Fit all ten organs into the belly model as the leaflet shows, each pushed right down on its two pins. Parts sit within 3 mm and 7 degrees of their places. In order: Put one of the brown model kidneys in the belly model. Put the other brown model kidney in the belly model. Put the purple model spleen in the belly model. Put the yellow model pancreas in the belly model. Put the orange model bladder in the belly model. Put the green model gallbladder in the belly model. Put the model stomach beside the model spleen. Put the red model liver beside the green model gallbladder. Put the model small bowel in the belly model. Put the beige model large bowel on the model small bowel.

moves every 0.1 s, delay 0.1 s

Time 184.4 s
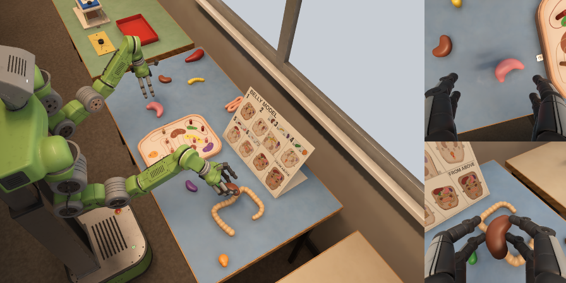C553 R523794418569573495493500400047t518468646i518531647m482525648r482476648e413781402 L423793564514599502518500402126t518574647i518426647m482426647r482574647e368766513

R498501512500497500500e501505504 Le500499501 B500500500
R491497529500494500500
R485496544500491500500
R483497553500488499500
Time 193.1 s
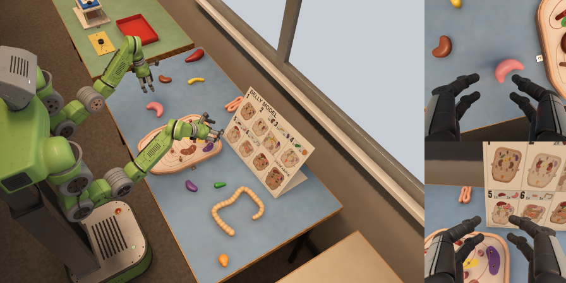C553 R508794491565559548560500420047t518468646i518531647m482529647r482471647e411784415 L424793564513599503518500402056t518536647i518464646m482464646r482536646e368766513

hold
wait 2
L498500500501501500500
L497503503502503501500
L496505506503506503500
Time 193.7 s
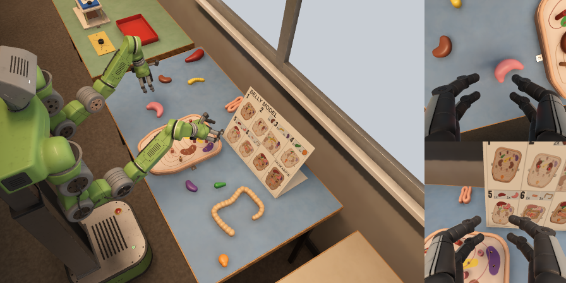C553 R508794491565559548560500420047t518468646i518531647m482529647r482471647e411784415 L424792564513599503518501402056t518536647i518464646m482464646r482536646e368766513

L494507509505508504500
L493509511506510504500
L492511514508513505500
L491513517509515507500
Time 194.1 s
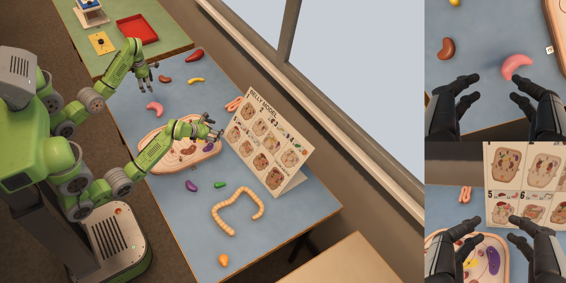C553 R508794491565559548560500420047t518468646i518531647m482529647r482471647e411784415 L422796568509599508506507400056t518536647i518464646m482464646r482536646e368768513

L491514519510517508500e500508500
L491515522511520509500e500507499
L492515525512522510500e500509498
L492515527513524511500
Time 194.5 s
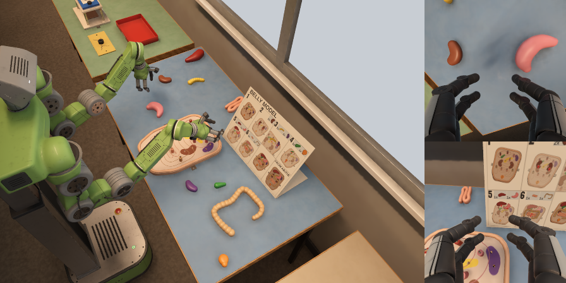C553 R508794491565559548560500420047t518468646i518531647m482529647r482471647e411784415 L418802577502598520479520404056t518536647i518464646m482464646r482536646e368772513

L494515529514526512500
L495515530515528514500
L498514531516530515500
L501513531517531516500
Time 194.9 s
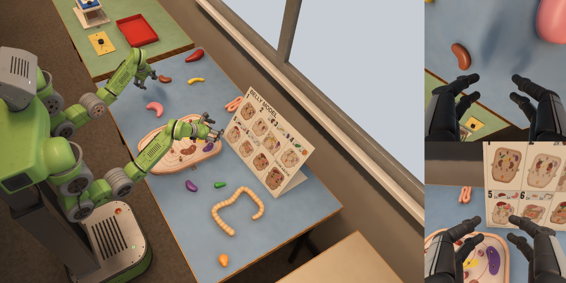C553 R508794491565559548560500420047t518468646i518531647m482529647r482471647e411784415 L415809590496592539441530425056t518536647i518464646m482464646r482536646e368777513

L504512531518532517500
L507511529519533518500
L511509527520534518500
L515508524521534519500
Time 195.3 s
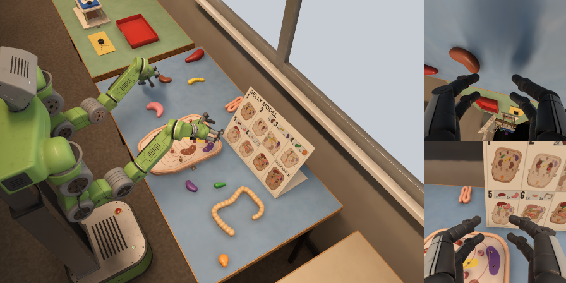C553 R508794491565559548560500420047t518468646i518531647m482529647r482471647e411784415 L417814605499578562408524468056t518536647i518464646m482464646r482536646e366784511

L518507520522534520500
L521504515524534521500
L523503510526533521500
L525501504527532521500
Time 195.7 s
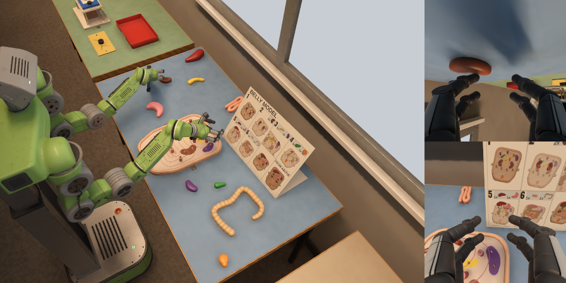C553 R508794491565559548560500420047t518468646i518531647m482529647r482471647e411784415 L425817615515558580402496521056t518536647i518464646m482464646r482536646e364791509

L525502499528530521500
L525499496530528521500i500496501
L524494494533526521500i500493502
L523486494536524521500i500491502
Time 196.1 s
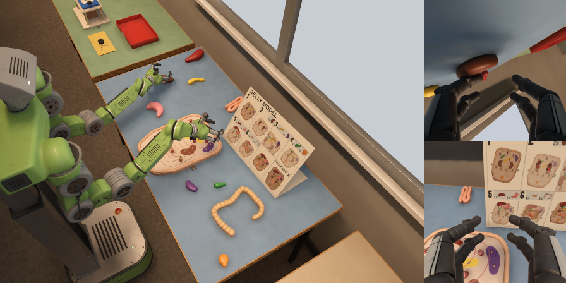C553 R508794491565559548560500420047t518468646i518531647m482529647r482471647e411784415 L437814616539530587426453549051t518536647i518470645m482464646r482536646e360797505

L522477495539521521500
L522467496541519520500i500497500
L521462497542517521500i500501499
L521460499544515522500i500502499e507497521
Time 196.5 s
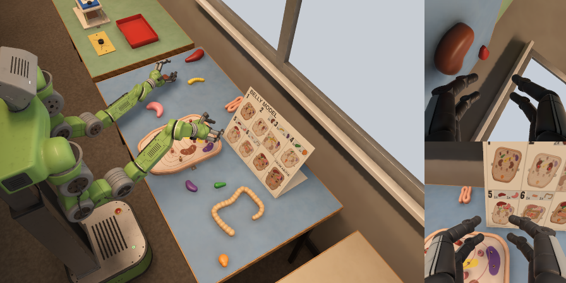C553 R508794491565559548560500420047t518468646i518531647m482529647r482471647e411784415 L448805614561499579461412529059t518536647i518462647m482464646r482536646e359801506

L521462500544514522500
L519466500543514523500i500501500
L517476499541515525500
L514484498539515525500e507477533
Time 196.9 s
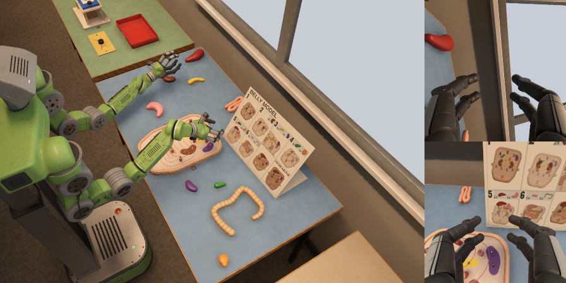C553 R508794491565559548560500420047t518468646i518531647m482529647r482471647e411784415 L458789613580478556493404473057t518536647i518463646m482464646r482536646e362798515

L509493497536515525500
L503501497533515525500
L497509498530516525500
L491513499528516525500
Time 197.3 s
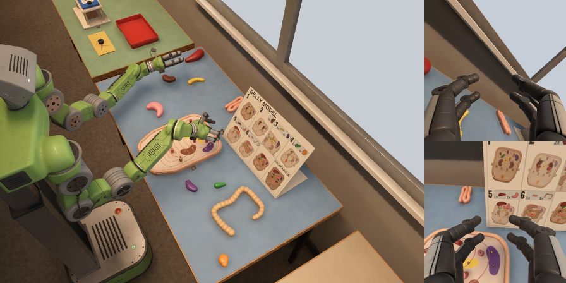C553 R508794491565559548560500420047t518468646i518531647m482529647r482471647e411783415 L462786612596488527512434426056t518536647i518464647m482464646r482536646e364789528

L485515500525515524500
L481517500521515523500
L477517500518514522500
L475516500516514520500
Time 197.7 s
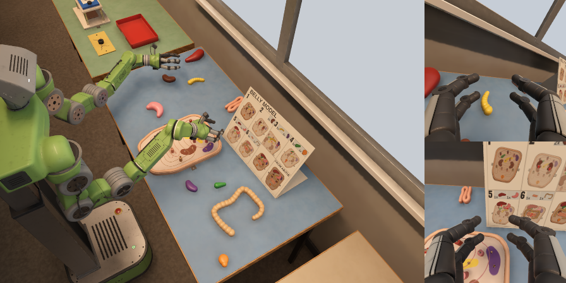C553 R508794491565559548560500420047t518468646i518531647m482529647r482471647e411783415 L457794611599515505509470405056t518536647i518464647m482464646r482536646e363782537

L473515501513513518500
L474514501511512516500
L475511501509510514500
L477509500507509513500
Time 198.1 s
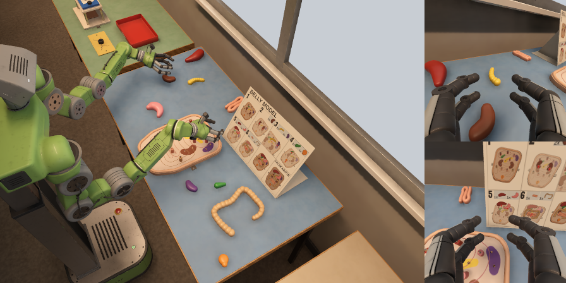C553 R508794491565559548560500420047t518468646i518531647m482529647r482471647e411783415 L446802612591541493496491400056t518536647i518464647m482464646r482536646e361776544

L479506500506507511500
L483504499504506508500
L488502499503504505500
L493501499502502503500
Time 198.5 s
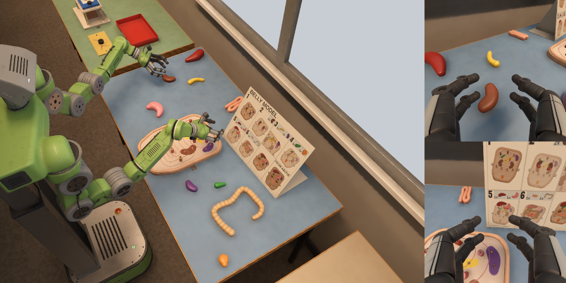C553 R508794491565559548560500420047t518468646i518531647m482529647r482471647e411783415 L437806612583555487486499401056t518536647i518464647m482464646r482536646e360772546

hold
hold
hold
hold
L509502500
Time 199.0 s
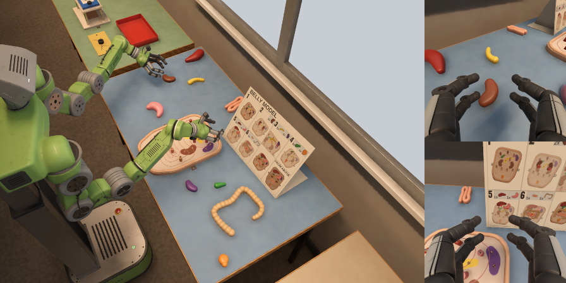C553 R508794491565559548560500420047t518468646i518531647m482529647r482471647e411783415 L435807612581557487484500401056t518536647i518464647m482464646r482536646e360771547

L519508501500499500500
L522519500
L520528500500499501500
L512529499
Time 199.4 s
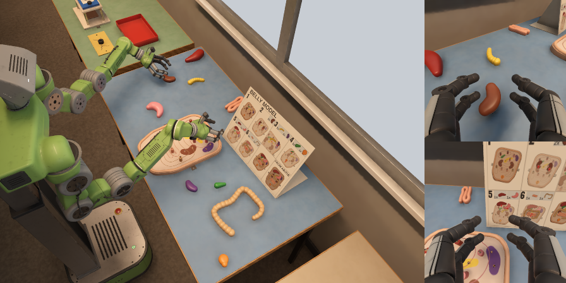C553 R508794491565559548560500420047t518468646i518531647m482529647r482471647e411783415 L441811613581557487484500401056t518536647i518464647m482464646r482536646e363770548

L504524499
L499514498
L498504499
hold
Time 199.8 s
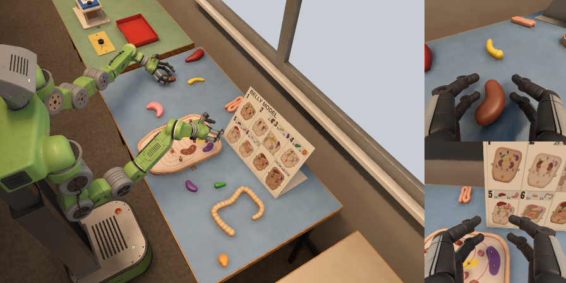C553 R508794491565559548560500420047t518468646i518531647m482529647r482471647e411783415 L445822613581558487485500401056t518536647i518464647m482464646r482536646e366769550

L500499498
hold
hold
hold
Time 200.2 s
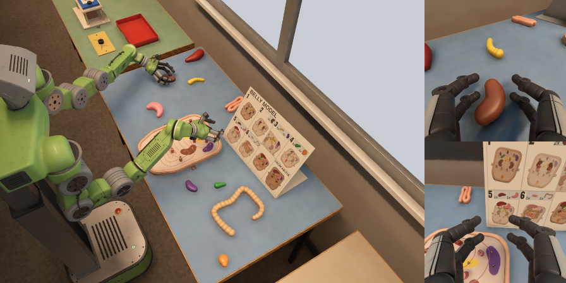C553 R508794491565559548560500420047t518468646i518531647m482529647r482471647e411783415 L445822613581558488485500401056t518536647i518464647m482464646r482536646e366770550

hold
L499498498
hold
L499498498
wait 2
Lm500511500r500489500
hold
Lm500511500r500488500
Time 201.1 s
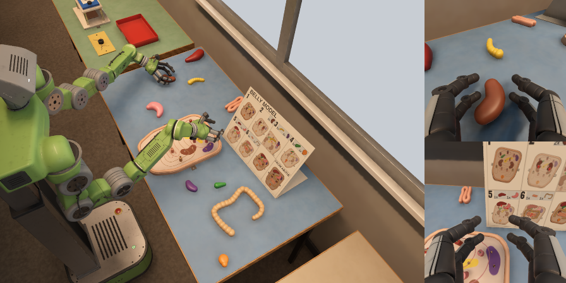C553 R508794491565559548560500420047t518468646i518531647m482529647r482471647e411783415 L445822613581558488485500401056t518536647i518464647m482469647r482532647e366770550

Lm500508500r500492500
Lm500506500r500494500
Lm500510499r500491499
Lm500513498r500488498
Lm500514497r500486497
Lm500516496r500484496
Lm500517495r500483495
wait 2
L501487497500499500500
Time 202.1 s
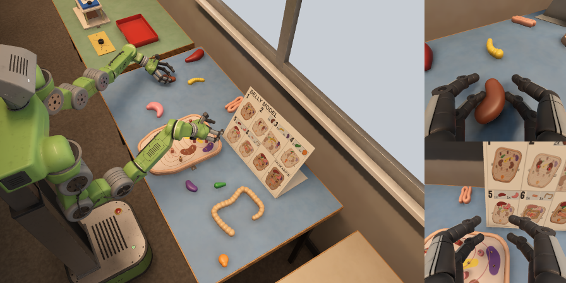C553 R508794491565559548560500420047t518468646i518531647m482529647r482471647e411783415 L444822613581558488485500401056t518536647i518464647m482476648r482524648e366770550

L506476495500498500500
L524474490500495499500
L541479483500491499500
L550484478500488500500
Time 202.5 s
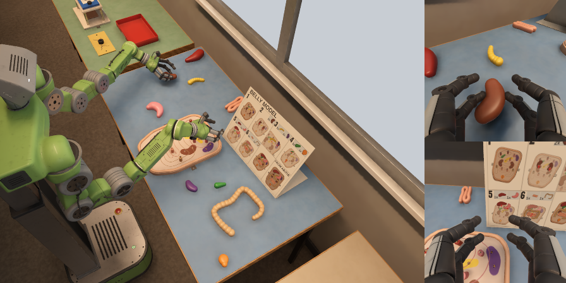C553 R508794491565559548560500420047t518468646i518531647m482529647r482471647e411783415 L449815611581558491489500401056t518536647i518464647m482476648r482524648e367771546

L551486475500487500500
L548488472501487499500
L545489469501486499500
L540489466500485499500
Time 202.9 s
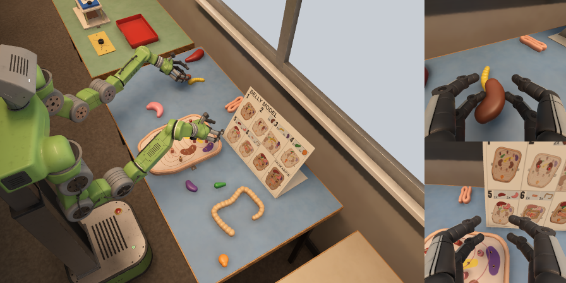C553 R508794491565559548560500420047t518468646i518531647m482529647r482471647e411783415 L470809602581558505507500400056t518536647i518464647m482476648r482524648e375776535

L537489463500485500500
L532491461500486500500
L527491459501486500500
L521492458501485499500e507510468
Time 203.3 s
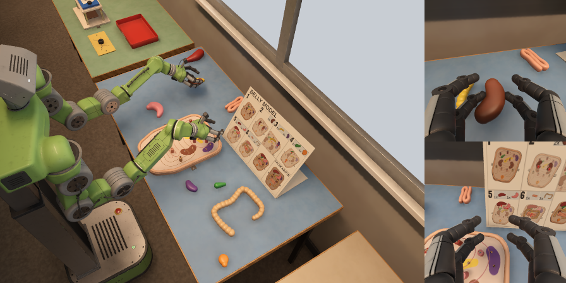C553 R508794491565559548560500420047t518468646i518531647m482529647r482471647e411783415 L486806587578558523528499404056t518536647i518464647m482476648r482524648e381780521

L516491456500484499500e506509468
L510492454500484500500e505508469
L505492453500485500500
L499494453500485500500
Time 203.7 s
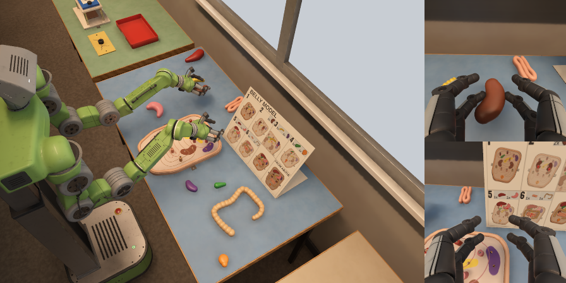C553 R508794491565559548560500420047t518468646i518531647m482529647r482471647e411783415 L493802569572557540549499413056t518536647i518464647m482476648r482524648e383784507

L495493455500485500500
L493495464500488500500
L492496475500492501500
L494499487500495501500
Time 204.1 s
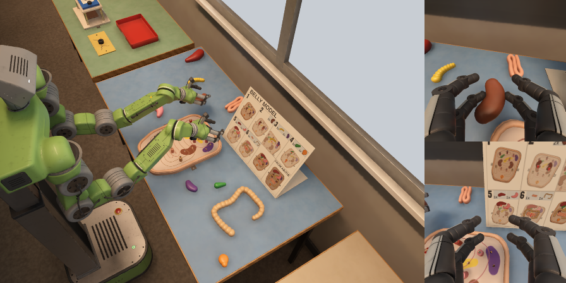C553 R508794491565559548560500420047t518468646i518531647m482529647r482471647e411783415 L492800551563557553565499424056t518536647i518464647m482476648r482524648e382786495

hold
hold
hold
L499499500
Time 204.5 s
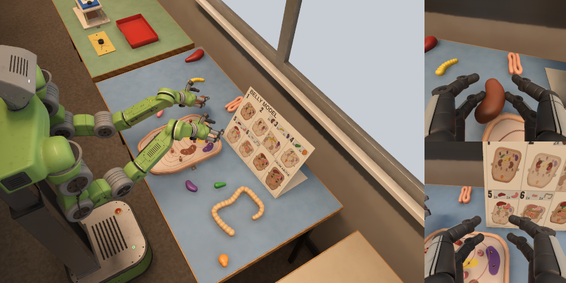C553 R508794491565559548560500420047t518468646i518531647m482529647r482471647e411783415 L491800548560557556569500427056t518536647i518464647m482476648r482524648e382786493

hold
L499499500
L499500501
hold
hold
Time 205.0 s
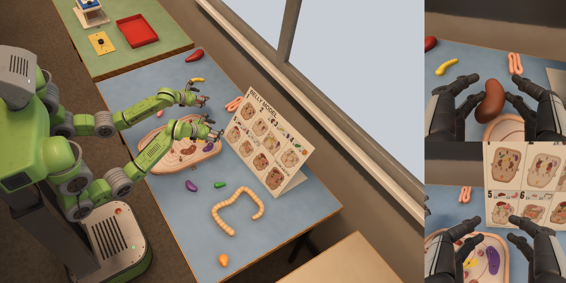C553 R508794491565559548560500420047t518468646i518531647m482529647r482471647e411783415 L491800548560557556569500427056t518536647i518464647m482476648r482524648e382786493

hold
B498498500
B492491500
B484481500
B476471500
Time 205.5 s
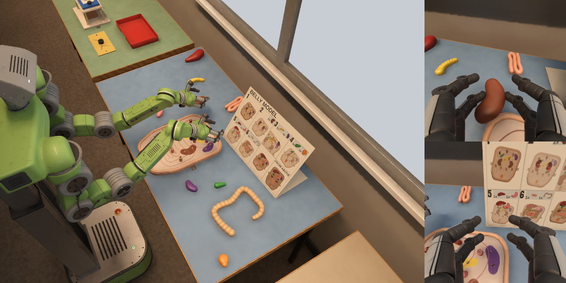C553 R508794490565559548560500420047t518468646i518531647m482529647r482471647e410783413 L490800547560558556569499427056t518536647i518464647m482476648r482524648e381786492

L499495493 B470462500
B464456500
B461452500
B459451500
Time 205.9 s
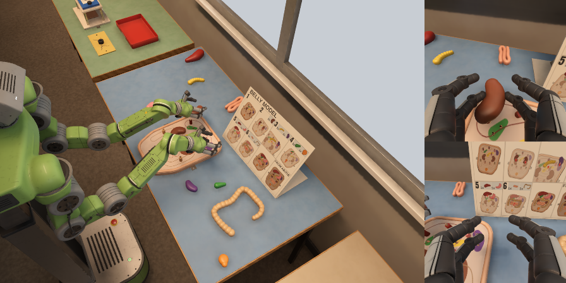C553 R504794470565559548560500420047t518468646i518531647m482529647r482471647e407783394 L487799527560557556569500427056t518536647i518464647m482476648r482524648e378786472

B460451500
B462453500
B466458500
B471465500
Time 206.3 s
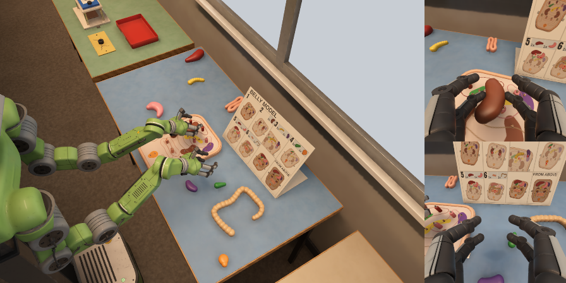C553 R499794443565559548560500420047t518468646i518531647m482529647r482471647e402783368 L482799500560557556569500427056t518536647i518464647m482476648r482524648e373786446

B478474500
B486483500
hold
hold
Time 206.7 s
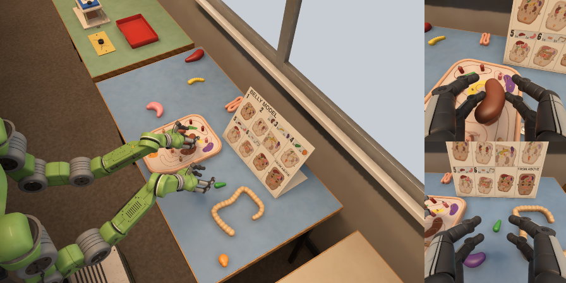C553 R497794427565559549560500420047t518468646i518531647m482529647r482471647e399783353 L479799484560557556569500427056t518536647i518464647m482476648r482524648e370786431

hold
hold
hold
hold
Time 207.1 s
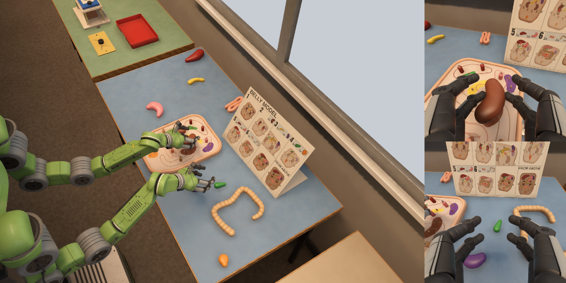C553 R497795429565559548560500420047t518468646i518531647m482529647r482471647e399783352 L479800486560558556569500427056t518536647i518464647m482476648r482524648e370786431

hold
hold
hold
hold
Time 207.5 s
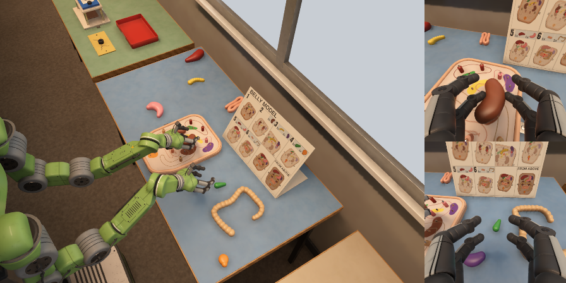C553 R497794428565559548560500420047t518468646i518531647m482529647r482471647e399783352 L479800485560557556569500427056t518536647i518464647m482476648r482524648e370786430

L499510499
L499521497500501500500
L500527498
L500524499
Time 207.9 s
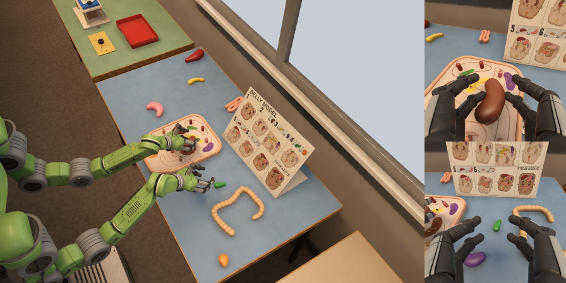C553 R497794428565559548560500420047t518468646i518531647m482529647r482471647e399783352 L479804485560558556568500427056t518536647i518464647m482476648r482524648e369788430

L499515499
L499506499
hold
hold
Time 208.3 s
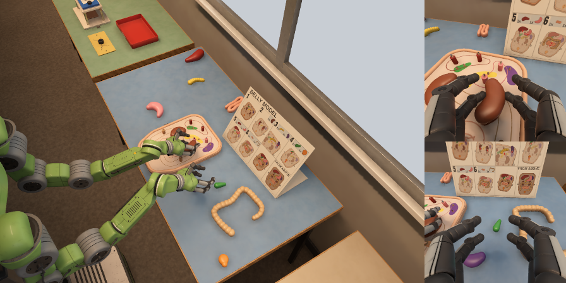C553 R497794428565559548560500420047t518468646i518531647m482529647r482471647e399783352 L479812485560557556568500427056t518536647i518464647m482476648r482524648e368790430

hold
L499501499
L499503499
L499505499
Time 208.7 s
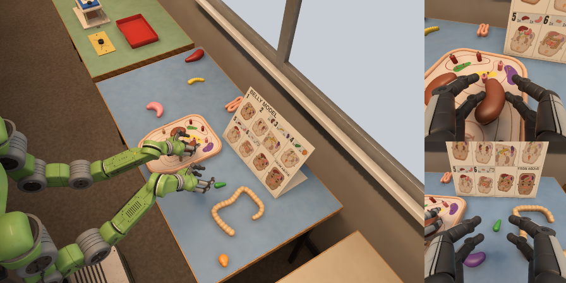C553 R497794428565559548560500420047t518468646i518531647m482529647r482471647e399783352 L479812484560557556568500427056t518536647i518464647m482476648r482524648e368790430

L499505499
L499506499
L499506500
L499505500
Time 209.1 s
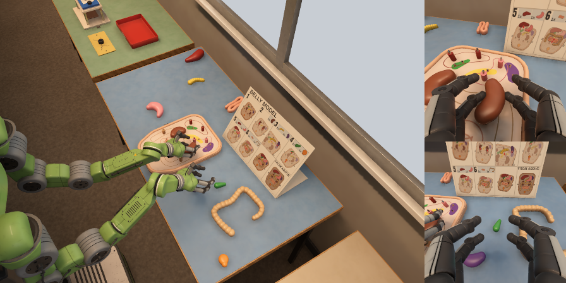C553 R497794428565559548560500420047t518468646i518531647m482529647r482471647e399783352 L479815484560557556568500427056t518536647i518464647m482476648r482524648e368791430

L499503500
hold
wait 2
Lm500494500r500506500
Lm500491500r500509500
